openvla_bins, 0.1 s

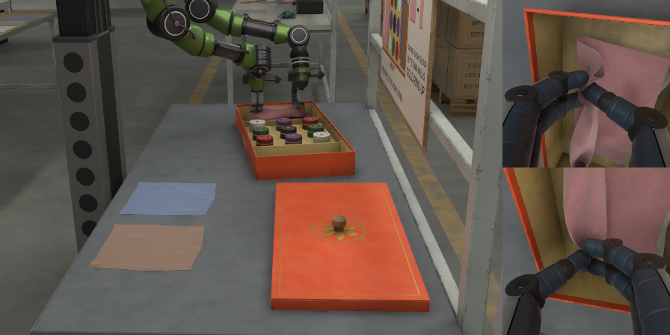R 15 -207 2361, -2 81 59, 12 59 -80, 0, tips 0 -5 142, 12 5 144, -12 6 145. L 165 -217 2378, -2 81 59, 11 59 -80, 0, tips 0 4 142, 12 -6 144, -12 -6 144. Base. Camera 1480, -2 -94 -34

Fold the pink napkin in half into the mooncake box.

128 127 130 133 128 128 0 128 128 128 128 127 127 128 128 128 127 127 130 133 128 129 0 128 128 128 128 128 128 128 128 128 128 128 128
